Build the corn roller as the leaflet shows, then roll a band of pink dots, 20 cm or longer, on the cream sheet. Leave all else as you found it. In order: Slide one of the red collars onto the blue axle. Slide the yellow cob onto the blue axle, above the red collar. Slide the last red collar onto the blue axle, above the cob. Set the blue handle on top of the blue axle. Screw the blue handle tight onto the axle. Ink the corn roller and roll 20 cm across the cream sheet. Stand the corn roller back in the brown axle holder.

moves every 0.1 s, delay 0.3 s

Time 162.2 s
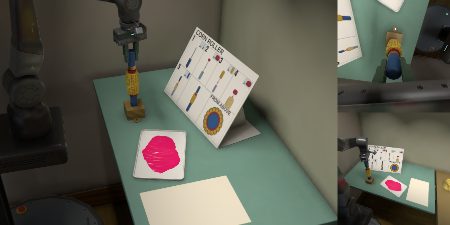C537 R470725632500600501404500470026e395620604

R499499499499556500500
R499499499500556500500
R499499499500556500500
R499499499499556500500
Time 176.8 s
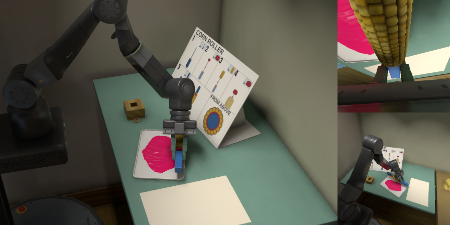C537 R511773551496582443600500493023e459653596

R498512500
R498514500
R498511500501500500500
R492506501
R484501502
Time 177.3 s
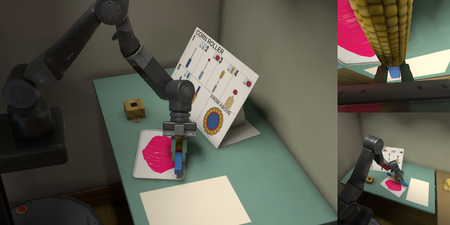C537 R511777551496582443600500492023e462655595

R475500502
R468501502
R464501502
R463501503
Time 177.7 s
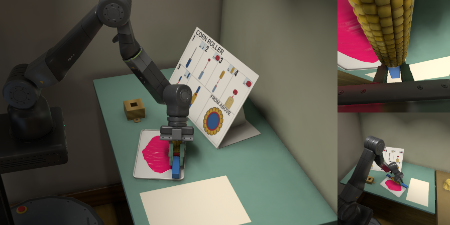C537 R508780551496582443600500492023e462655595

R464501502
R465501502
R472501502
R480500501
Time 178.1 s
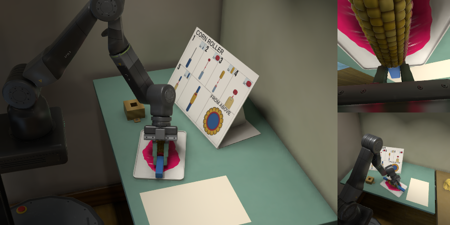C537 R494780553496583444600500493023e457650595

R490495500
R499489500
R512489500
R524492499
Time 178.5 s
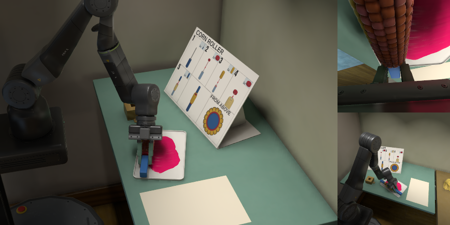C537 R482780554496583444600500493023e453647594

R534496498
R540498498
R541499498
R539499498
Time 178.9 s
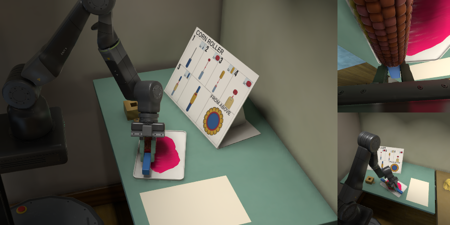C537 R488777553495582444600500492023e454647595

R532500499
R523502500
R512504500
R503506500
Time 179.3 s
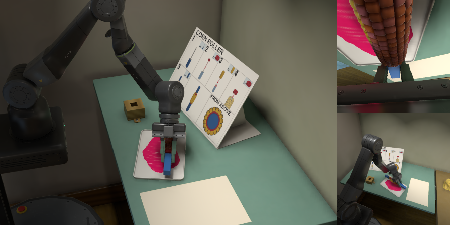C537 R504777552495582444600500492023e459652595

R493505500
R485502501
R475500502
R468501503
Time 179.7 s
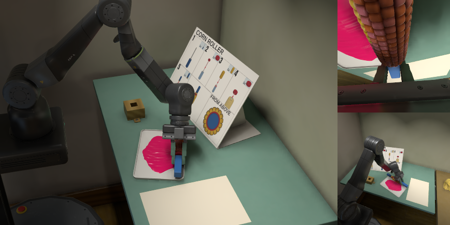C537 R510779551496582443600500492023e462656595

R464501503
R463500503
R464500502
R465500502
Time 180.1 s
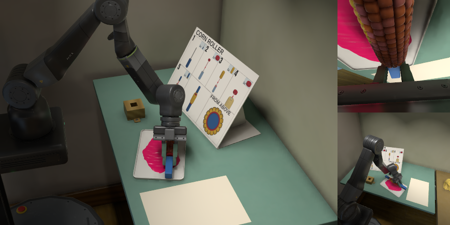C537 R499780552496583444600500493023e458651595

R472500501
R480499501
R489493501
R496485499
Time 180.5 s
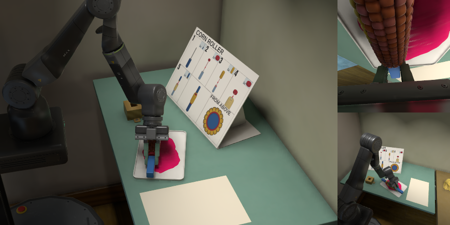C537 R485780553496583444600500493023e454647594

R501477492
R503474483
R506477467500497500500
R509483453500494500500
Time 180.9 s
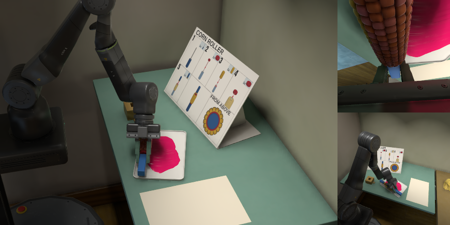C537 R481777553496582443600500493023e451645595

R511489446500491500500
R512493445500489500500
R512495445500489499500
R512497445500489499500
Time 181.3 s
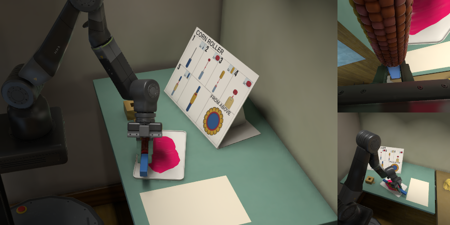C537 R483768540498582443600500497023e445640586

R511499445500489500500
R511502446500489500500
R511506450501491499500
R509512457501494499500
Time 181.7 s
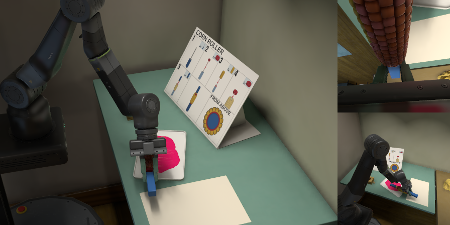C537 R489767512508582444599501515023e442642567

R505515473
R502515488500499500500
R501509498
hold
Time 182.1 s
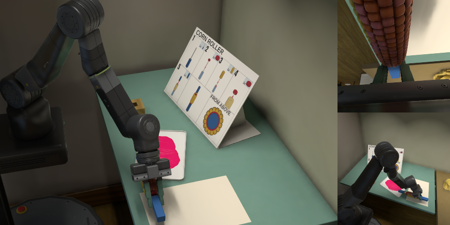C537 R493770493514583446597500525023e443647556

hold
hold
hold
R498506501
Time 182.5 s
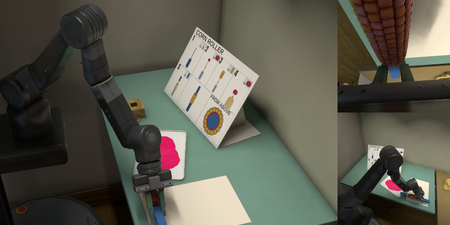C537 R494774490515582445596500526023e445651552

R498512502
R498514502
R499511502
R506507503
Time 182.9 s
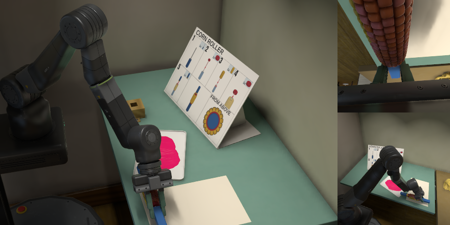C537 R494776490515582445597500526023e446652551

R514503506
R524501509
R531500511
R534501512
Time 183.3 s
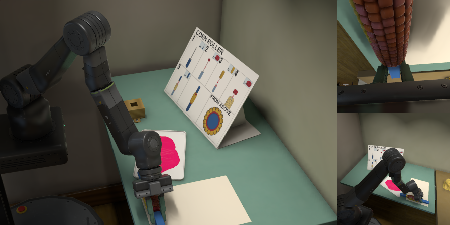C537 R495780490515582445596500526023e447655550

R535500512
R535500511
R535500511
R535500511
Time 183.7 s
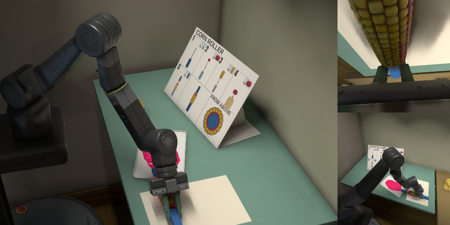C537 R510781495515583446596500526023e457660557

R535500511
R535500511
R535500511
R535500511
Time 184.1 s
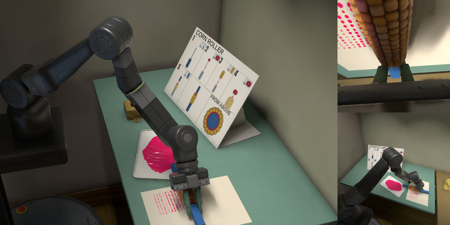C537 R523781498515583446596500526023e463665561

R535500511
R535500511
R534500510
R527500508
